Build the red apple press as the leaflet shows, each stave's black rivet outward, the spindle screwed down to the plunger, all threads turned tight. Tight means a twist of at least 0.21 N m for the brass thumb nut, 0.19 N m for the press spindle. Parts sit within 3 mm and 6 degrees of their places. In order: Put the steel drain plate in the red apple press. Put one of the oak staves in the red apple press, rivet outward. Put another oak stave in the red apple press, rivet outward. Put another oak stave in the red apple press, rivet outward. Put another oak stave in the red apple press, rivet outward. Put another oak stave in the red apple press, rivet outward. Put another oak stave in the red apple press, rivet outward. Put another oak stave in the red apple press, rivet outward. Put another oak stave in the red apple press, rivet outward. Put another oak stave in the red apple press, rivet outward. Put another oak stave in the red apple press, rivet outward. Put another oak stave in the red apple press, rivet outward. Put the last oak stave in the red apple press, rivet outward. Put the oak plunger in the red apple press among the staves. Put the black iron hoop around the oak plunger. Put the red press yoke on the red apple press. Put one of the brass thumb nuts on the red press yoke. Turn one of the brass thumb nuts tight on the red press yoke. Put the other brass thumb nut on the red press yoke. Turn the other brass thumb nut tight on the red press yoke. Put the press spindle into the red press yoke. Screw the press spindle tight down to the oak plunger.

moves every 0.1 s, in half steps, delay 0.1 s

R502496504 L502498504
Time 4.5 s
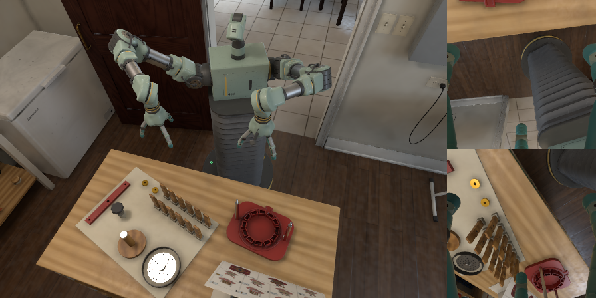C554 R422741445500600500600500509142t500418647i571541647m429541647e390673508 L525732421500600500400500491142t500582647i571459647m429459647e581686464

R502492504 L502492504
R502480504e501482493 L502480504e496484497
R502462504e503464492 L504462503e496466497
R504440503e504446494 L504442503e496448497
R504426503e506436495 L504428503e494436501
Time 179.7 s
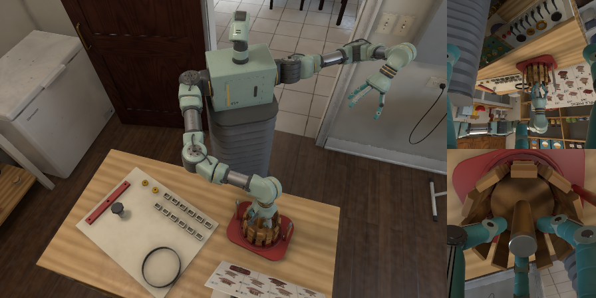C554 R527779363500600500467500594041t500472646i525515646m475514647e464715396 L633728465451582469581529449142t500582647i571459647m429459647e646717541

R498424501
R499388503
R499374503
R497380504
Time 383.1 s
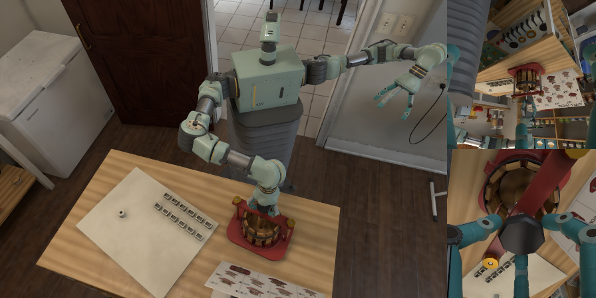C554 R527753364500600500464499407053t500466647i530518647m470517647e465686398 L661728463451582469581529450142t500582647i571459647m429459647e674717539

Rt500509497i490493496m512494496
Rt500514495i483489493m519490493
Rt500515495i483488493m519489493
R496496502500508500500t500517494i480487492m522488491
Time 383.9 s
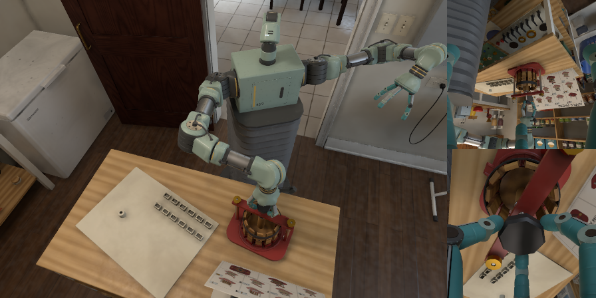C554 R526753364500600500447500415049t500468646i529516646m472517646e465687398 L661728463451582469581529450142t500582647i571459647m429459647e674717539

R496498502498652501500
R496498502498654501500
R496496502498656501500
R496496502500656500500
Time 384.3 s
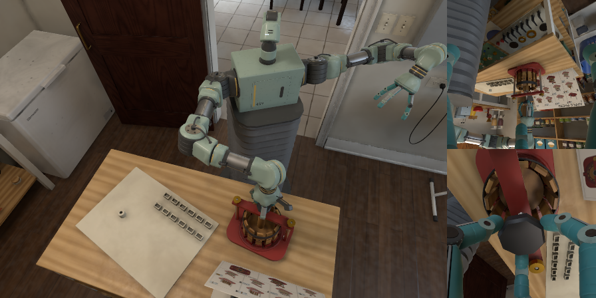C554 R527753364500600500402500479049t500468646i529516646m472517646e464690397 L661728463451582469581529450142t500582647i571459647m429459647e674716539

R496496502500656500500
R496496502500656500500
R496496502500656500500
R497496504500656500500
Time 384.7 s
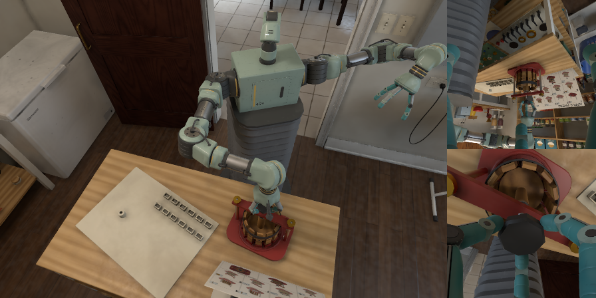C554 R527753364500600500418500558049t500468646i529516646m472517646e464693397 L661728463451582469581529450142t500582647i571459647m429459647e674716539

R497496504500656500500
R497496504500656500500
R497496504500654500500
R497496504500654500500i475485488m524484488
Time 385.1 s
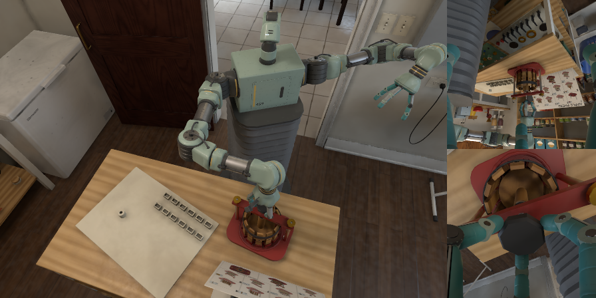C554 R527754364500600500487500599049t500468646i529516646m472517646e463696396 L661728463451582469581529450142t500582647i571459647m429459647e674717539

R497496504501656502500
R497496504501656502500e506536495
R497496504500656500500
R497496504500656500500
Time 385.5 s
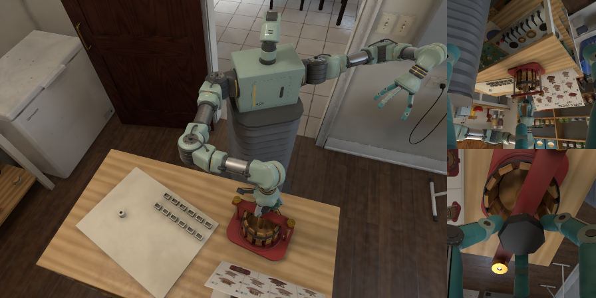C554 R526754364500600500564500577049t500468646i529516646m472516646e463700395 L661728463451582469581529450142t500582647i571459647m429459647e674717540

R497496504500656500500
R497496504500648500500
R497496504500610500500
hold
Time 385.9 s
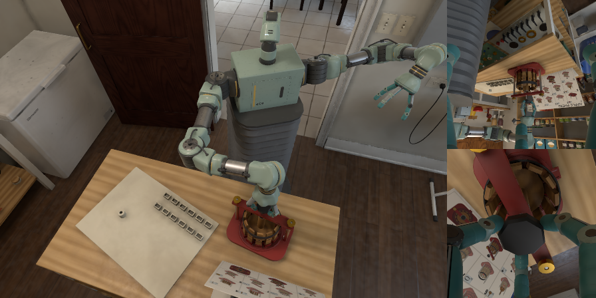C554 R526754364500600500600500506049t500468646i529516646m472516646e463706395 L661728463451582469581529450142t500582647i571459647m429459647e674716540

R499496503500528500500
hold
Rm522483489
hold
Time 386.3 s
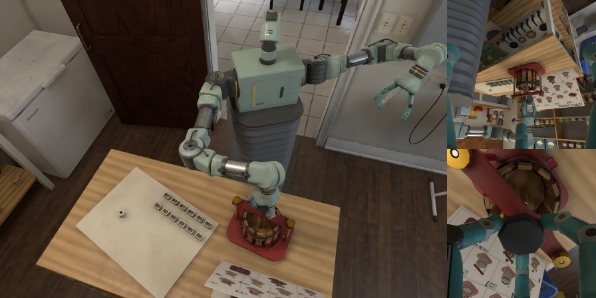C554 R526754364500600500599500488049t500468646i530515646m473517646e464707395 L661728463451582469581529450142t500582647i571459647m429459647e674716540

R497496504500506500500
R497496504500526500500
R497496504500548500500
R497496504500548500500
Ri473487488m521482489
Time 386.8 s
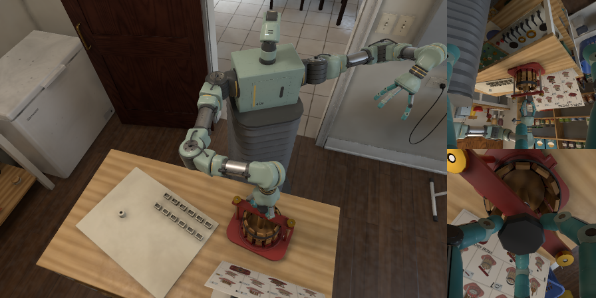C554 R526754364500600500598500478049t500468646i530515646m473517646e464708395 L661728463451582469581529450142t500582647i571459647m429459647e674716540

hold
hold
hold
hold
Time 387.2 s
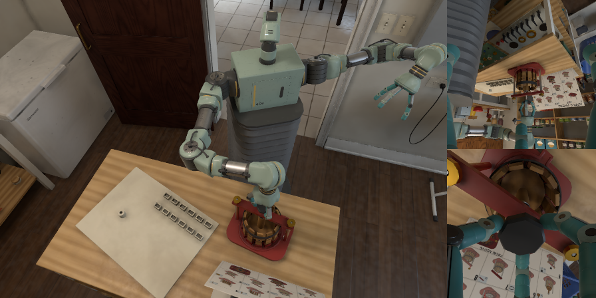C554 R526754364500600500594500465049t500468646i530515646m473517646e464708395 L661728463451582469581529450142t500582647i571459647m429459647e674716540

R499494503499520498500
R499494503499534498500i473488488m520481489
R497494504500534500500
R497494504500524500500
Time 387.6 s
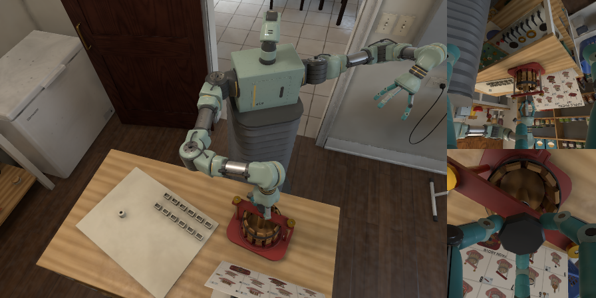C554 R526754364500600500590500457049t500467646i530514646m473518646e464709395 L661728463451582469581529450142t500582647i571459647m429459647e674716540

Ri472491488m519478488
hold
Ri471494488m518477488
hold
Rt501521491m518475488
Ri470495488m517475488
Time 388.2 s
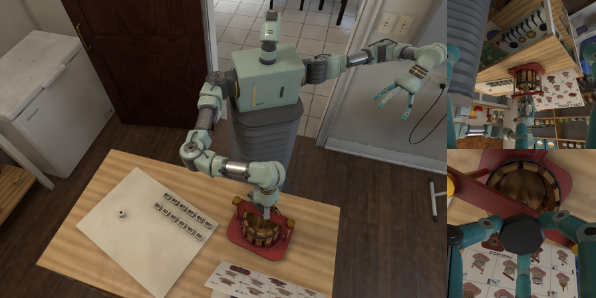C554 R526754364500600500588500452049t500468646i530513646m474519646e464709395 L661728463451582469581529450142t500582647i571459647m429459647e674716540

hold
R497492504
Rt501521492i470496488m517473488
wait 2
Rt500511497i486496496m511487495
Rt500501500i501499500m501500500
Rt500499500i502500500m499501500
Rt500498500i502501500m498501500
Rt500497500i503502500m497501500
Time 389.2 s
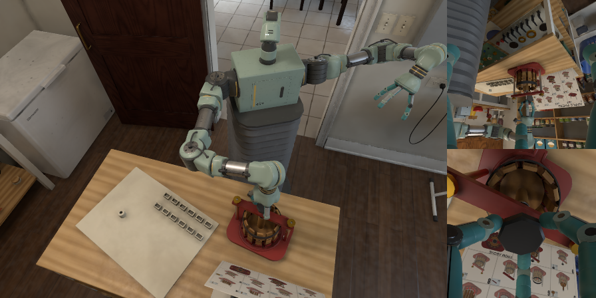C554 R526754364500600500587500451052t500466647i531514646m472520647e464709395 L661728463451582469581529450142t500582647i571459647m429459647e674716540

Rt500494500i505504500m494502500
Ri504505500m494501500
Rm495500500
hold
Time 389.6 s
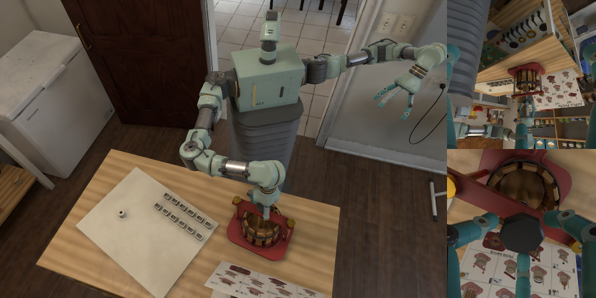C554 R526753364500600500587500450062t500461647i535518646m467522647e464709395 L661728463451582469581529450142t500582647i571459647m429459647e674716540

Rt500499500m499499500
R497486504t500492500i506505500m493503500
R497466504t500490500i508506500m492504500
R496440509i507505500
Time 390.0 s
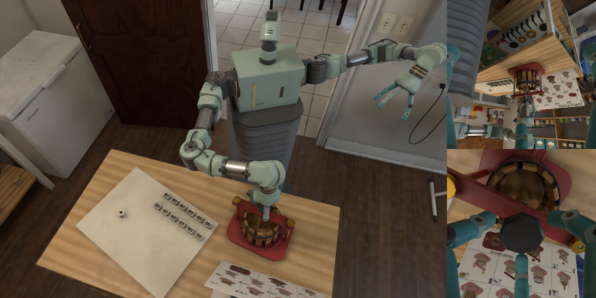C554 R526753364500600500587500450072t500456647i538522647m462522647e464709395 L661728463451582469581529450142t500582647i571459647m429459647e674716539

R490418521
R481416547m498501500
R467430581
R457452611
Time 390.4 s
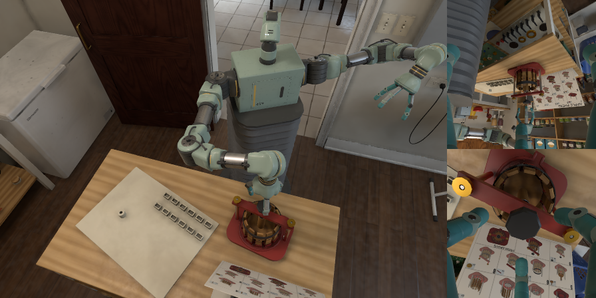C554 R525742368500600500587500450084t500450647i543525646m457525647e463702395 L661728463451582469581529450142t500582647i571459647m429459647e674716540

R450470628
R448482636
R449488638
R452492627
